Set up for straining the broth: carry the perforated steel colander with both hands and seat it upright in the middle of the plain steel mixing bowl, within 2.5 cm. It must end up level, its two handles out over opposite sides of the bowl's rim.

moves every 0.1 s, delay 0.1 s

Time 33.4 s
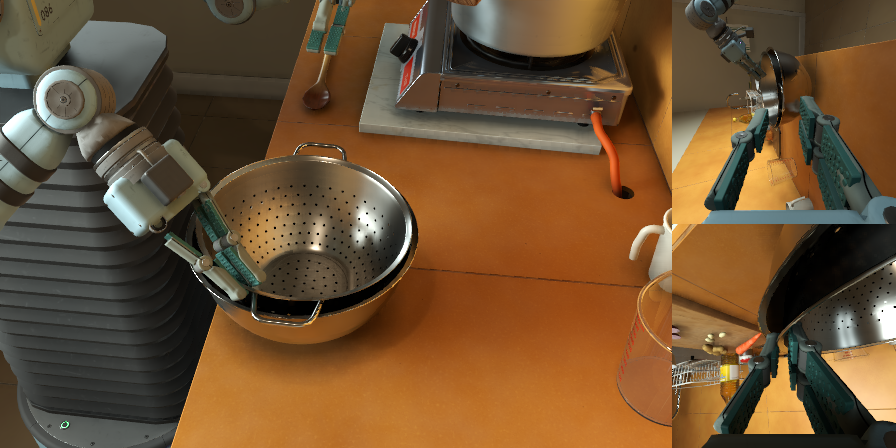C543 R473624365564566462561487578008e389618368 L493611472479533408505594533032e454622531

R512501476
R514500473
R516500471
R517500469
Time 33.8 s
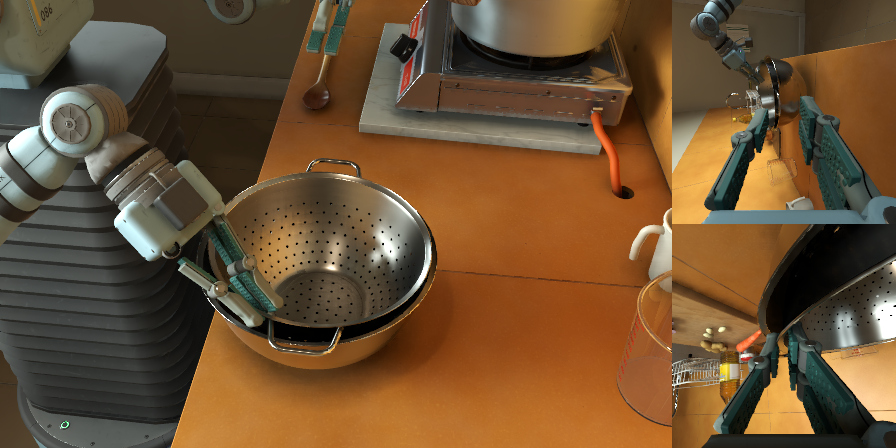C543 R478624356564567462561486578008e391618368 L493611472479533408505594533032e454622531

R517500468
R516500469
R517501468
R517501469
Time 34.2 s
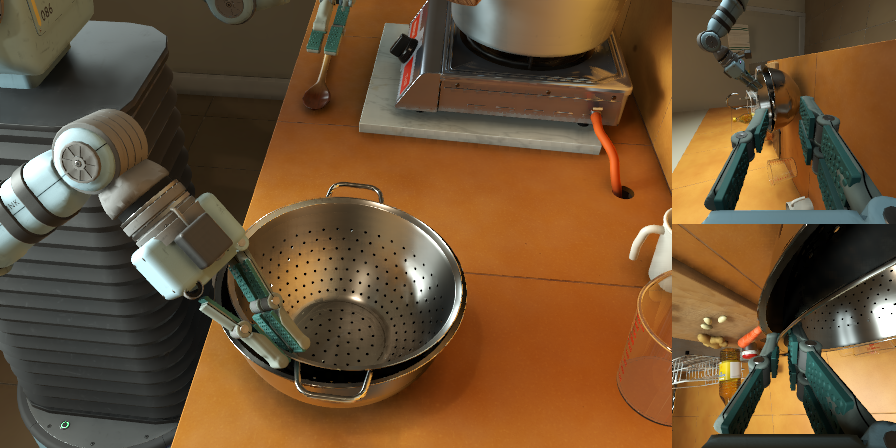C543 R485624344564567462560487579008e398618370 L493611472479533408505594533032e454622531

R515501472
R513501476
R511501480
R508501485
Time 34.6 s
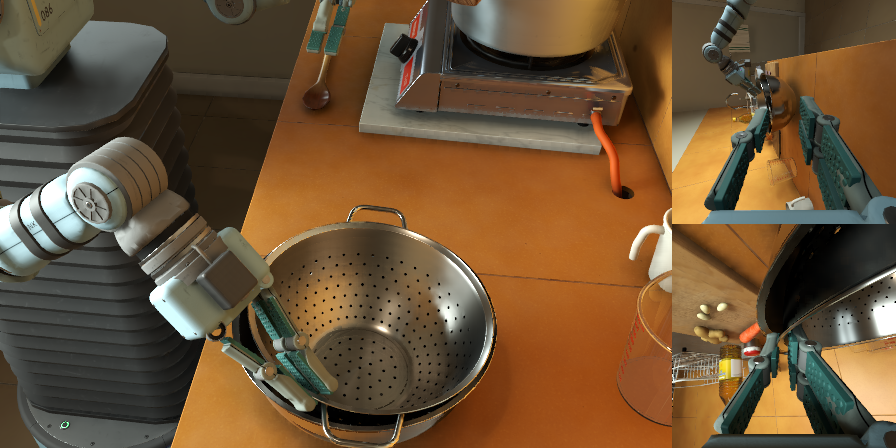C543 R491624333564566462561487578008e405617373 L493611472479533408505594533032e454622531

R505501489
hold
R501500498
R499501501
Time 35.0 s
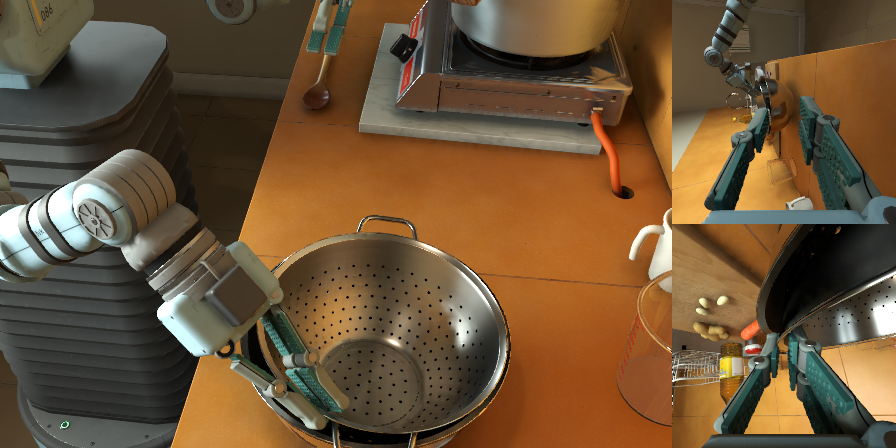C543 R493624330564566461561487578008e409616374 L493611472479533408505594533032e454622531

R498500503
hold
R500501502
hold
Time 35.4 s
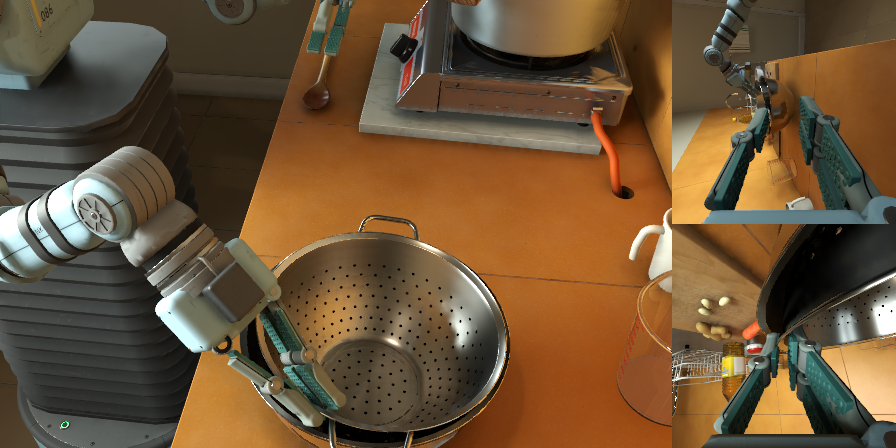C543 R492624331564566460562487577008e408616374 L493611472479533408505594533032e454622531

hold
R500501501499499501526
hold
hold
hold
